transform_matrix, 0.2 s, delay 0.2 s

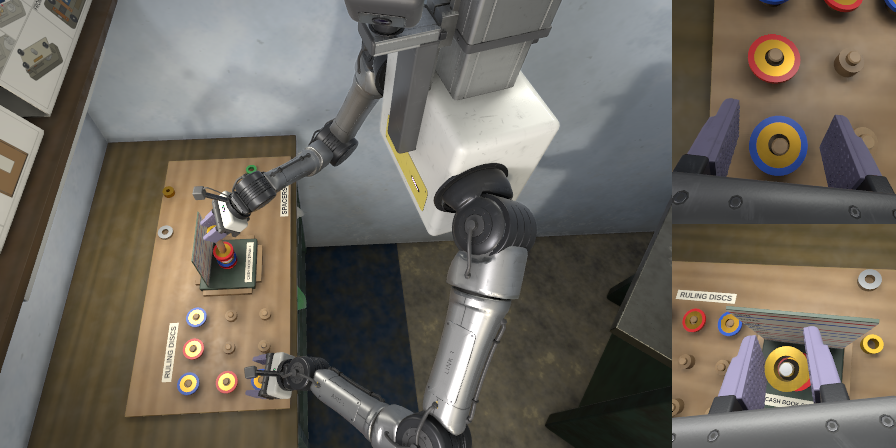R 526 -126 1071, 77 1 -64, 1 -100 0, 34. L 505 218 911, 70 -32 -64, -41 -91 0, 69. Base. Camera 391 515 2068, -15 -49 -86, -95 30 -1
right matrix: 0.640 0.011 0.768 0.526 0.006 -1.000 0.010 -0.126 0.769 -0.001 -0.640 1.071; gripper: 0.034
left matrix: 0.585 -0.413 0.698 0.505 -0.264 -0.911 -0.317 0.218 0.767 0.001 -0.642 0.911; gripper: 0.069
base: 0.000 0.000 0.000

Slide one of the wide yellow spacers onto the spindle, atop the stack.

right matrix: 0.642 0.012 0.766 0.525 0.006 -1.000 0.010 -0.126 0.766 -0.002 -0.642 1.018; gripper: 0.028
left matrix: 0.585 -0.413 0.698 0.506 -0.264 -0.911 -0.317 0.217 0.766 0.001 -0.642 0.897
